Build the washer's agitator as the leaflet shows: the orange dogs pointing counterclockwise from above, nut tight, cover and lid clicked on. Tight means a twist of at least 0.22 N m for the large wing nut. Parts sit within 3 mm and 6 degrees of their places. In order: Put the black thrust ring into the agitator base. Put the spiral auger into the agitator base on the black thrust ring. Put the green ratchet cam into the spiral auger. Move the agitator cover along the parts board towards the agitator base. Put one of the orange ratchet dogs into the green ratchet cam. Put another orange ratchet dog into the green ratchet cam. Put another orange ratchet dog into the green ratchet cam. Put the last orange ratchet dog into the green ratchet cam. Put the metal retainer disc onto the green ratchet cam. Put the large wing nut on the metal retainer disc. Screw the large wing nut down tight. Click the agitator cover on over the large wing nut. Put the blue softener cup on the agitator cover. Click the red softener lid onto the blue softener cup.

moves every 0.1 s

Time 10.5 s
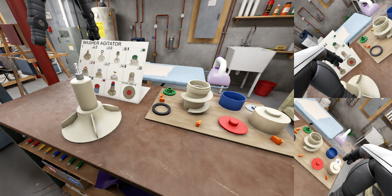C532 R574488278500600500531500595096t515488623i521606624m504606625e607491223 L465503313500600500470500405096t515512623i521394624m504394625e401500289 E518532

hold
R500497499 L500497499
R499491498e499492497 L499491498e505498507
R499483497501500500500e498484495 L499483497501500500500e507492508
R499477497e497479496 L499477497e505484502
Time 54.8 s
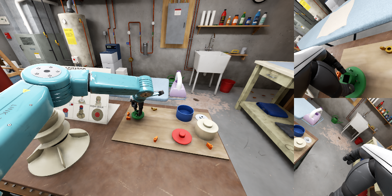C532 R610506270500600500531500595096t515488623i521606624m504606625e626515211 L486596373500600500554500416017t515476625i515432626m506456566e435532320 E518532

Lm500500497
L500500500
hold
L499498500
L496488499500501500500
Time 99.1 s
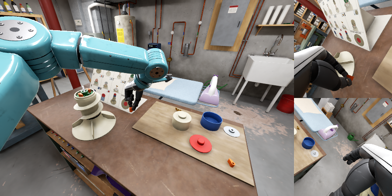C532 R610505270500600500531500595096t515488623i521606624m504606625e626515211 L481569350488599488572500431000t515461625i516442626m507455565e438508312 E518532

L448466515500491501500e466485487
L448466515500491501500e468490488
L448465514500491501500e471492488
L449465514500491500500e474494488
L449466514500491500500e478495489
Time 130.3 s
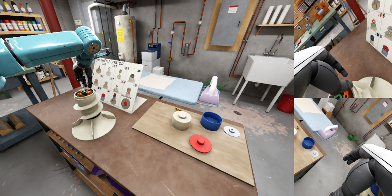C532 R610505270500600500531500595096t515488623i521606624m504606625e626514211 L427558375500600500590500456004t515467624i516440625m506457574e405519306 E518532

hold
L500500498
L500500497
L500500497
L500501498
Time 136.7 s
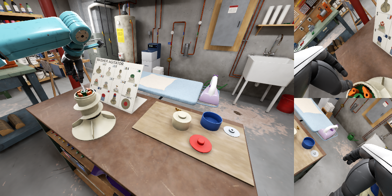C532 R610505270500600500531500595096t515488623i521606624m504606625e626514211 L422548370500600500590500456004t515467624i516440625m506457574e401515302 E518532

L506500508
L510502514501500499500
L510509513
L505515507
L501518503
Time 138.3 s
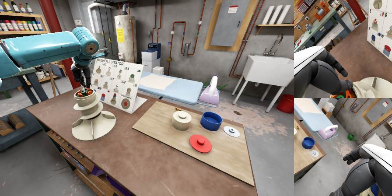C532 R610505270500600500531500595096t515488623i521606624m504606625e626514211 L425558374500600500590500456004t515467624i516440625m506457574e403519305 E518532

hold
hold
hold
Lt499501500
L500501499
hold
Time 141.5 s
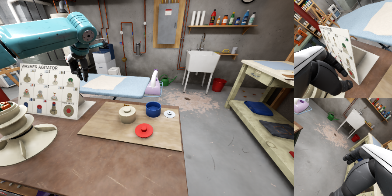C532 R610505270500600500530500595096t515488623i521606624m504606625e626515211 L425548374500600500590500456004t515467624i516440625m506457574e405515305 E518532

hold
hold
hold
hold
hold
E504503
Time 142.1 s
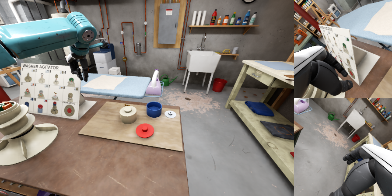C532 R610505270500600500531500595096t515488623i521606624m504606625e626514211 L425548374500600500590500456004t515467624i516440625m506457574e405515305 E518532

E522515
E545531
E559540
E552535
hold
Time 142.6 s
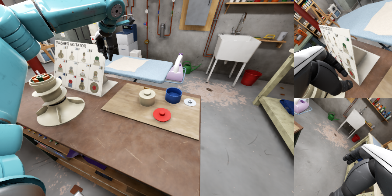C540 R616503247500600500550500587096t515488623i521606624m504606625e619512186 L457546388500600500579500438004t515467624i516440625m506457574e423512324 E530540

hold
hold
hold
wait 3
Lt500501501i500497501
Lt499511502i498486503
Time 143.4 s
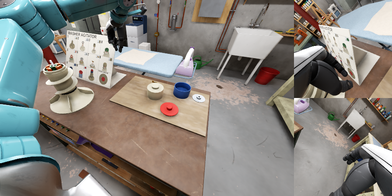C542 R616502242500600500554500584096t515488623i521606624m504606625e616511180 L465545390500600500575500434005t515468625i516438625m506457574e428511328 E533542

Lt499526502i498470502
Lt500538500i499462499
Lt501536497i501468496
Lt501523496
hold
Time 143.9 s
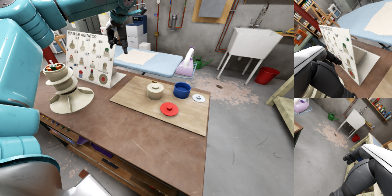C542 R616502242500600500554500584096t515488623i521606624m504606625e616511180 L465545390500600500575500434069t516510624i515396624m506457574e428511328 E533542

hold
hold
hold
hold
L510500498500504500500t500491501i500503501
L522500496500508500500t500486502i500508502
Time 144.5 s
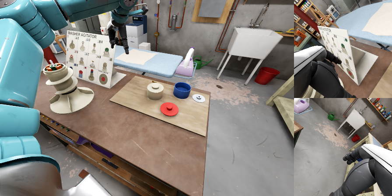C542 R616502242500600500554500584096t515488623i521606624m504606625e617511180 L468545389501600500573500431066t516508624i515396624m506457574e428511328 E533542

L536507493500513500500t500485500i500511502
L546516491500518500500t500487493i500512500
L552522489500520500500t500488487i500511495e518503505
L555524489500521500500t501489484i500510490e521503505
L556525489500521500500t500491488i500511483e524504505
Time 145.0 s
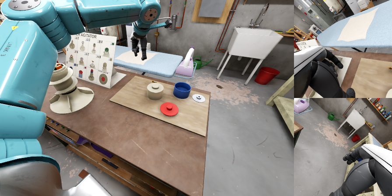C542 R616502242500600500554500584096t515488623i521606624m504606625e616511180 L493555384500600500546500411035t516487611i515416619m506457574e437512331 E533542

L556525489500522499500t500494493i501510486
L556525489500522499500i501510491
L556524489500522500500t501495499i501503498
L557523488500522500500i500504500e532510503
L557522488500522499500t500496499i500503499e533510501
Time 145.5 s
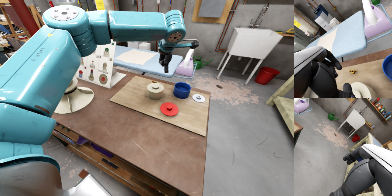C542 R616502242500600500554500584096t515488623i521606624m504606625e616511180 L524568378499600500507500400023t517479606i516426608m506457574e453517333 E533542

L557521489500522499500t500501500i500502500e534511499
L557521489500522499500t499500500i501503499e535512497
L558519489500522499500t500495499i501507498m500500497
L558520489501522499500t500501500i500501500m500499500
L556524490501521499500t501500500i499497501m500500501
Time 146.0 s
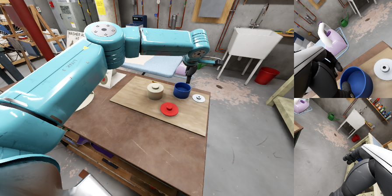C542 R616502242500600500554500584096t515488623i521606624m504606625e616511180 L554579372499600500467499406018t516477606i517432606m506456573e473525331 E533542

L552529490500520499500
L544534492500517499500
L533538494501513499500
L519534497501507499500e518521492
L507526500501503500500e508512495
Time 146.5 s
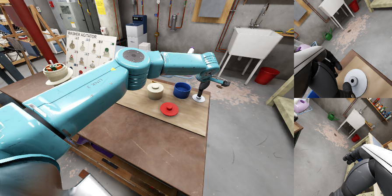C542 R616502242500600500554500584096t515488623i521606624m504606625e616511180 L572596368500600500446499416021t517478606i517427608m506457574e489538325 E533542

L501514501
hold
hold
L500500501
hold
hold
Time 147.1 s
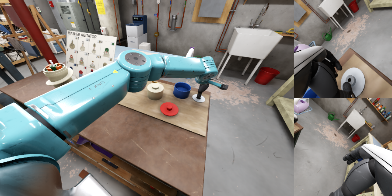C542 R616502242500600500554500584096t515488623i521606624m504606625e616511180 L572599369500600500445500416021t517478606i517427608m506457574e490540324 E533542

L499507500
L499515499500500499500
L499518500
L499515500
L500508500
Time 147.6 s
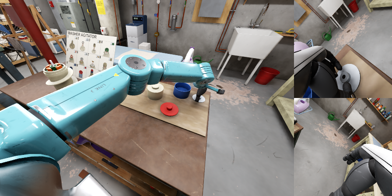C542 R616502242500600500554500584096t515488623i521606624m504606625e616511180 L572604369500600500445500416021t517478606i517427608m506457574e490543325 E533542

L500503500
L500501500
Lt500498500i500503500
Lt500495500i500505500
hold
Li500505500
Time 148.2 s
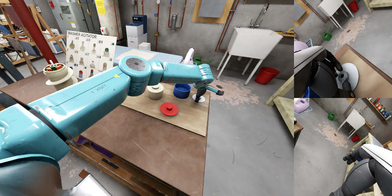C542 R616502242500600500554500584096t515488623i521606624m504606625e616511180 L572606369501600500445501416016t517475606i517431607m506457574e490544325 E533542

Li500504500
Lt500499500i500504500
Lt500498500i500504500
Lt500497500i500504500
Lt500499500i500500501
Li500501499m500500499
Lt501497498i501503498m500500497
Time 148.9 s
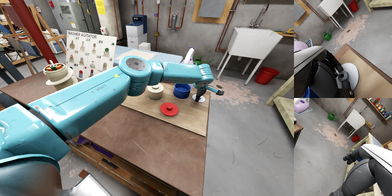C542 R616502242500600500554500584096t515488623i521606624m504606625e617511180 L572606369500600500445500416011t517472606i518436607m506457574e490544325 E533542

Lt501496498i501504498
Lt501495499i501505499m500500497
Lt500496499m500500497
L500499500m500500497
L500494500m500500497
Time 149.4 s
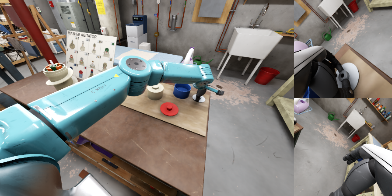C542 R616502242500600500554500584096t515488623i521606624m504606625e616511180 L572605369500600500445500416009t518471606i518436608m507457569e490544325 E533542

L500488500i501505498m500500497
L500485500
L500486500m500500497
L500491500
hold
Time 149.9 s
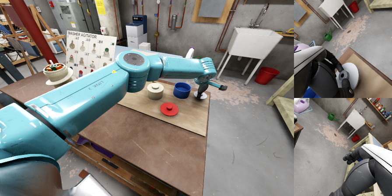C542 R616502242500600500554500584096t515488623i521606624m504606625e616511180 L572599369501600500445500416009t518470606i518436608m507457565e489541325 E533542

Lm500499498
hold
L500498500
L499488500
L497475500
L489462500e486475507
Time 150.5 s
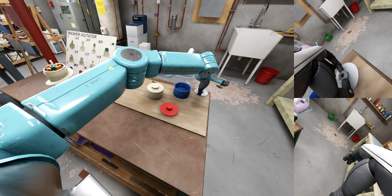C542 R616502242500600500554500584096t515488623i521606624m504606625e616511180 L571592369500600500445501416009t518470606i518436608m507456563e488538326 E533542

L478455500499500500500e475470512
L463456501e459470516
L452464501e448475517
L444473500e442480515
L439481500e438486511
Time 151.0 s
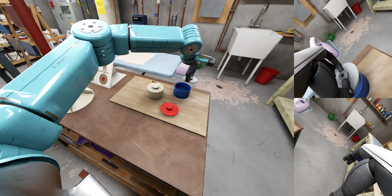C542 R616502242500600500554500584096t515488623i521606624m504606625e616511180 L548573369501600500446501416009t518470606i518436608m507456563e465524333 E533542

L437486500e437490506
L436488500
L436490500
L437490501
L437489501
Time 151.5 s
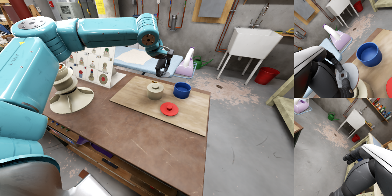C542 R616502242500600500554500584096t515488623i521606624m504606625e616511180 L514567369501600500446501416009t518470606i518436608m507456563e432522333 E533542

L437488500e445505483
L437488500e447506479
L437488501
L436488501
L436487500
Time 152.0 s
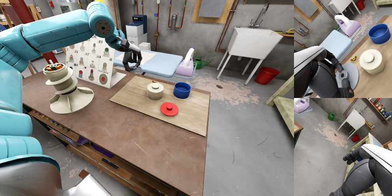C542 R616502242500600500554500584096t515488623i521606624m504606625e616511180 L481560368501600500446501416009t518470606i518436608m507456563e404528322 E533542

L437486501
L437486501
L437486501
L437486500
L437485501500499501500
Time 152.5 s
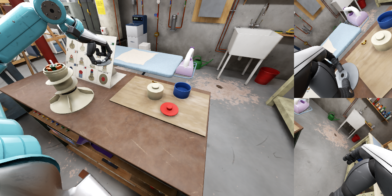C542 R616502242500600500554500584096t515488623i521606624m504606625e616511180 L451553368501600500445501416009t518470606i518436608m507456563e388538307 E533542

L437485501
L438484501
L438484501t500497499i501506497m500499499
L437486500e497506493
L437488500e499504497
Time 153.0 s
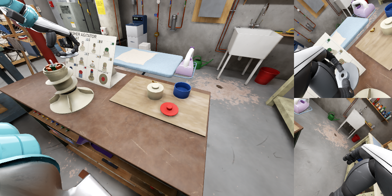C542 R616502242500600500554500584096t515488623i521606624m504606625e616511180 L415544368501600500446501416010t518470606i518437608m506455563e382543300 E533542

L440493501e499503497
L446499501e498500497
L462509500
L480515500
L492512501
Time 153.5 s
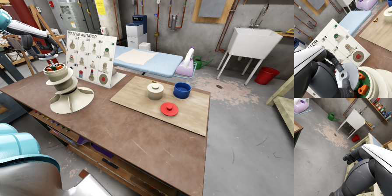C542 R616502242500600500554500584096t515488623i521606624m504606625e617511180 L395548368501600500446500416010t518470606i518437608m506455563e381546297 E533542

L498504501500500501500
hold
hold
L499504499
L499508499500500501500
L500509499
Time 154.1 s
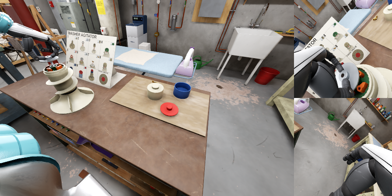C542 R616502242500600500554500584096t515488623i521606624m504606625e617511180 L395550368500600500446500416010t518470606i518437608m506455563e381547296 E533542

L500509500
L500510500
L500510500
L500510500
L500509500
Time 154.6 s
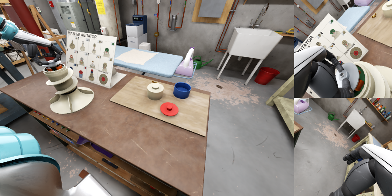C542 R616502242500600500554500584096t515488623i521606624m504606625e617511180 L395555368499600500446499416010t518470606i518437608m506455563e380550294 E533542

hold
L500502500
hold
hold
Lt500498499i500505498
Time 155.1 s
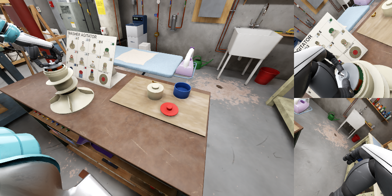C542 R616502242500600500554500584096t515488623i521606624m504606625e617511180 L395557368499600500446499416010t518470606i518437608m506455563e379550293 E533542

Lt500499500i500502500
Lt500501500i500499500
Lt500502500
Lt499502500i500498500
Lt500503500i500497500
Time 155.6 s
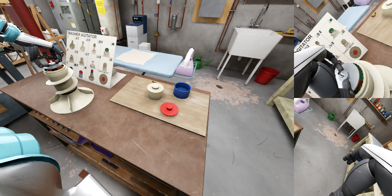C542 R616502242500600500554500584096t515488623i521606624m504606625e617511180 L395557368499600500446499416013t518473607i518435608m506455563e379550293 E533542

Lt499506500i499493500m500501502
Li499492500m500501505
Lt499503500i499495500m500501506
Lm500500506
L500499500i499499500m500500506
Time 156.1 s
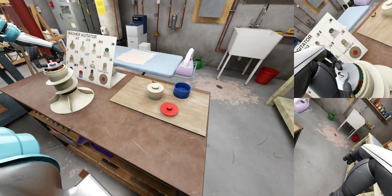C542 R616502242500600500554500584096t515488623i521606624m504606625e616511180 L395556368499600500446499416021t517478607i517428608m506456569e379550293 E533542

L500492500m500500505
L500484500i499500500m500501504
L500479500i500501500
L500478500
L500480500
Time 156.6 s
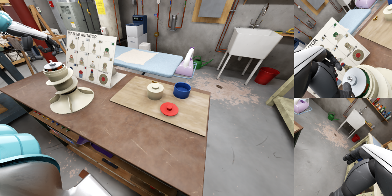C542 R616502242500600500554500584096t515488623i521606624m504606625e617511180 L395547368499600500446500416020t517478607i517428608m506457574e381546296 E533542

L500482500
L500489500
hold
hold
hold
B499505500
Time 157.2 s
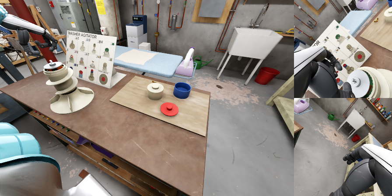C542 R616502242500600500554500584096t515488623i521606624m504606625e617511180 L395543368499600500446499416020t517478607i517428608m506457574e382544299 E533542

B498517500
B496530500
B496535500
B496530500
B498516500
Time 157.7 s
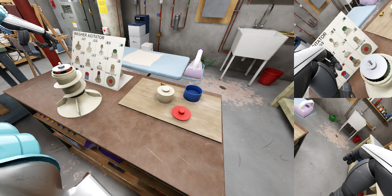C542 R616502242500600500554500584096t515488623i521606624m504606625e618511179 L395544368499600500446499416020t517478607i517428608m506457574e383544298 E533542

hold
hold
hold
hold
hold
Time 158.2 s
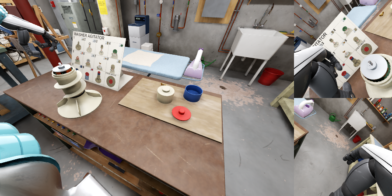C542 R616502242500600500554500584096t515488623i521606624m504606625e617511180 L395544368499600500446499416020t517478607i517428608m506457574e382544299 E533542

hold
L510497502500501500500t500499500i500502500
L521495505500502500500t500499499
L536498508500503500500t500497499i500504499m500500498
L547503510500504500500t500500499i500501500m499500500
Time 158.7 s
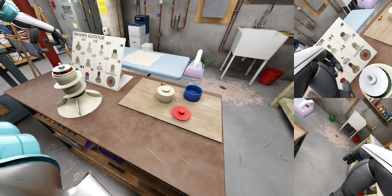C542 R616502242500600500554500584096t515488623i521606624m504606625e617511180 L406543371499600500443499418017t517476606i517431607m506457573e383542300 E533542

L555507512500506500500t500498499i500502499
L558509513500506499500t500499500i500500501m500500501
L559511513500506499500t500499500i500502500
L559512513500506499500t500498500i500504499m501500498
L559514513500505499500t500500501i500499500m500500501
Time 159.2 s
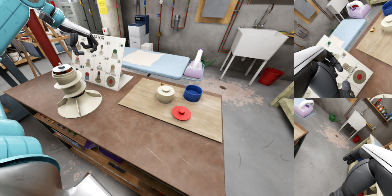C542 R616502242500600500554500584096t515488623i521606624m504606625e616511180 L437548378499600499435499424014t517474606i517434607m506457573e388537308 E533542

L559516513501505499500i500499500m500500501
L557518513501506499500
L556519512500506500500i500499500e523490521
L556521513500505500500e526490521
L556523513501505499500e528492522
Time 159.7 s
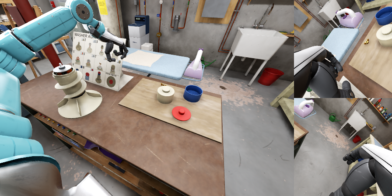C542 R616503242500600500554500584096t515488623i521606624m504606625e617512180 L464558384499600499428498431016t517475607i517431607m506457574e400532320 E533542

L555525513501505499500e531496522
L554526513501505499500e533496521
L554527512501505499500
L553527512501505499500
L552529512501505500500
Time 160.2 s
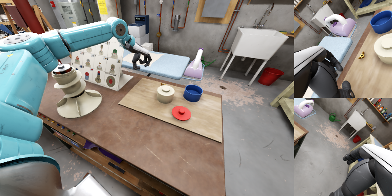C542 R616502242500600500554500584096t515488623i521606624m504606625e616511180 L496572391500600499421499439016t517475607i517431607m506457574e419530331 E533542

L552531512501505500500
L551532512501505499500
L549533512501505499500
L544535511501504500500
L537535509501503500500
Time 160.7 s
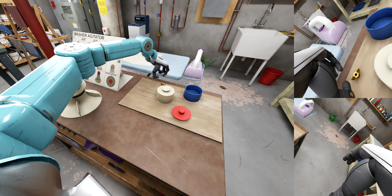C542 R616502242500600500554500584096t515488623i521606624m504606625e616511180 L521590396499600499416499446016t517475607i517431607m506457574e444538337 E533542

L523530506
L511523504501501499500
L503513502
hold
hold
L500500500
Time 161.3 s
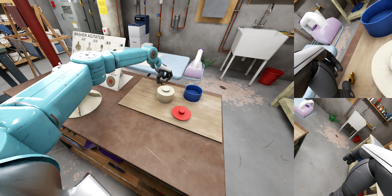C542 R616502242500600500554500584096t515488623i521606624m504606625e616511180 L526598398500600500415500447016t517475607i517431607m506457574e453544337 E533542

L500502500
L500508500500499501500e502500499
L499515501e503503499
L499518501500499500500
L499517500
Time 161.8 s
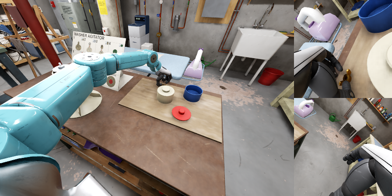C542 R616502242500600500554500584096t515488623i521606624m504606625e616511180 L525604398499600500416499446016t517475607i517431607m506457574e454546337 E533542

L500509500
hold
hold
Lt501497499i500502500
Lt501495499i500505500
Lt501495500
